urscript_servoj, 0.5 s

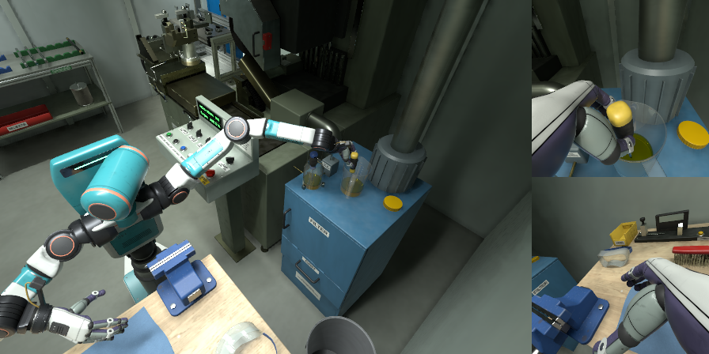R joints 57 67 -5 133 106 -73 72, 408 -146 153, -18 78 -60, 98 16 -8, 93, tips 15 -10 122, 21 103 119, 4 105 123, -13 105 119, -28 102 98. L joints 2 124 -19 58 95 -50 102, 460 837 150, 51 23 -83, 35 -94 -4, 25, tips 16 -27 122, 22 -68 123, 4 -68 122, -13 -62 119, -28 -64 108. Torso joints 210. Camera 910 -31 944, -54 47 -70, 65 76 0
servoj([0.9955, 1.1715, -0.0900, 2.3255, 1.8546, -1.2722, 1.2534]) # right
rq_move(0) # right
set_thumb([0.015, -0.010, 0.122]) # right
set_index([0.021, 0.103, 0.119]) # right
set_middle([0.004, 0.105, 0.123]) # right
set_ring([-0.013, 0.105, 0.119]) # right
set_little([-0.028, 0.102, 0.098]) # right
servoj([0.0317, 2.1694, -0.3315, 1.0188, 1.6562, -0.8697, 1.7735]) # left
rq_move(186) # left
set_thumb([0.016, -0.027, 0.122]) # left
set_index([0.022, -0.068, 0.123]) # left
set_middle([0.004, -0.068, 0.122]) # left
set_ring([-0.013, -0.062, 0.119]) # left
set_little([-0.028, -0.064, 0.108]) # left
set_torso([0.210])

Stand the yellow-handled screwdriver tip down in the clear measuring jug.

rq_move(181) # left
set_thumb([0.016, -0.026, 0.122]) # left
set_index([0.022, -0.069, 0.123]) # left
set_middle([0.004, -0.069, 0.122]) # left
set_ring([-0.013, -0.064, 0.119]) # left
set_little([-0.028, -0.066, 0.108]) # left
